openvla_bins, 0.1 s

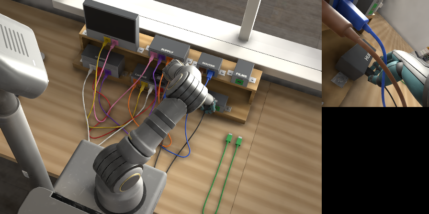R 157 6 1606, 6 52 85, 91 32 -26, 8, tips 10 30 104, 19 54 106, 4 49 105. Base. Camera 2160, 4 -56 -83

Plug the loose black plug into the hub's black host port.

128 130 127 128 128 128 0 128 130 126 128 126 127 128 127 127 128 128 128
